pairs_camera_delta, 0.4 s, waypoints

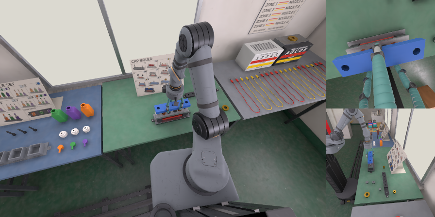R 67 -11 891, 0 55 83, 71 -59 39, 81. Base. Head -8 57. Camera 893, 0 -55 -84

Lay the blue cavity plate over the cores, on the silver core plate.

position x=-1 y=+5 z=+5 rotation rx=+0.2 ry=-0.1 rz=+0.0 grip=-12 | base forward=+0 left=+0 turn_left=+0.0
